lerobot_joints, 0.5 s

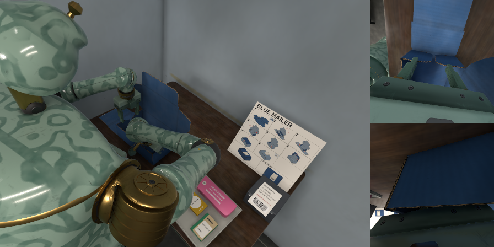R joints 72 7 -102 91 72 -114 144, 469 -22 744, 45 -24 -86, 26 96 -13, 0. L joints 55 30 -50 94 100 -131 -12, 505 190 807, -1 0 -100, 97 -26 -1, 71. Torso joints 274. Base. Camera -45 -363 1532, 64 31 -71, 50 -86 8
{"right_j1.pos": 72.2, "right_j2.pos": 6.5, "right_j3.pos": -101.8, "right_j4.pos": 91.1, "right_j5.pos": 72.3, "right_j6.pos": -113.6, "right_j7.pos": 143.7, "right_grip.pos": 0, "left_j1.pos": 54.8, "left_j2.pos": 29.8, "left_j3.pos": -49.6, "left_j4.pos": 94.2, "left_j5.pos": 99.8, "left_j6.pos": -130.9, "left_j7.pos": -11.6, "left_grip.pos": 65, "t1.pos": 273.9, "forward.pos": 0.0, "left.pos": 0.0, "turn_left.pos": 0.0}

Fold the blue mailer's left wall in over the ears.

{"right_j1.pos": 71.5, "right_j2.pos": 6.7, "right_j3.pos": -102.7, "right_j4.pos": 90.7, "right_j5.pos": 70.0, "right_j6.pos": -112.6, "right_j7.pos": 144.2, "right_grip.pos": 0, "left_j1.pos": 56.5, "left_j2.pos": 33.4, "left_j3.pos": -49.5, "left_j4.pos": 96.5, "left_j5.pos": 104.3, "left_j6.pos": -132.3, "left_j7.pos": -10.5, "left_grip.pos": 67, "t1.pos": 272.8, "forward.pos": 0.0, "left.pos": 0.0, "turn_left.pos": 0.0}
